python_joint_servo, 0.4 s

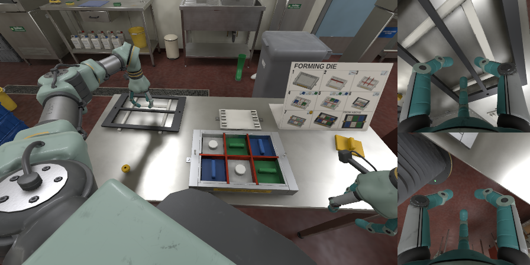R joints 114 49 -115 131 -109 89 -66, 373 -216 170, 0 0 -100, 47 -88 0, 48, tips 0 -32 146, 28 16 147, -28 16 147. L joints 73 64 -76 58 -128 102 -15, 495 595 70, 0 0 -100, 91 41 0, 47, tips 0 32 147, 27 -16 146, -27 -16 146. Torso joints 440. Base. Head 31 50. Camera 92 42 591, 55 33 -77, 51 -86 0
right.servo_j([1.985, 0.855, -2.014, 2.294, -1.906, 1.552, -1.153])
right.gripper.move(0.048)
right.move_thumb(0.000, -0.032, 0.146)
right.move_index(0.028, 0.016, 0.147)
right.move_middle(-0.028, 0.016, 0.147)
left.servo_j([1.269, 1.118, -1.319, 1.013, -2.227, 1.789, -0.256])
left.gripper.move(0.047)
left.move_thumb(0.000, 0.032, 0.147)
left.move_index(0.027, -0.016, 0.146)
left.move_middle(-0.027, -0.016, 0.146)
torso.move(0.440)
base.move(0.000, 0.000, 0.000)
head.move(0.538, 0.868)

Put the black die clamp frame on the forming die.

right.move_index(0.027, 0.016, 0.146)
left.servo_j([1.251, 1.106, -1.313, 0.978, -2.219, 1.766, -0.250])
left.move_index(0.027, -0.015, 0.146)
head.move(0.536, 0.868)
